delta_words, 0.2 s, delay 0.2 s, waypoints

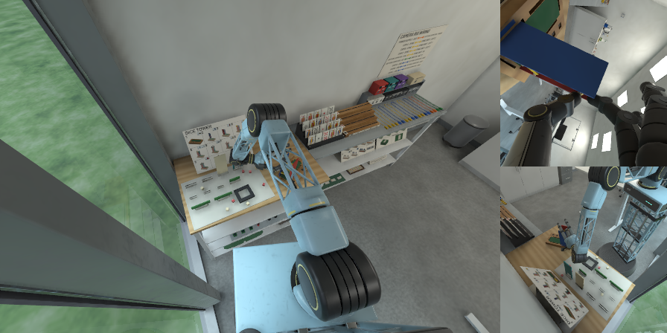R 196 894 700, 99 14 -6, 15 -92 35, 9, tips 0 -16 176, 30 105 171, 0 17 178, -30 105 171. Camera 1087, 0 80 60, 100 0 0

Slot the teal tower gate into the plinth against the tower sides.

R left 1 up 1 near 2 open 1t500498500i500514490m500500500r500514490
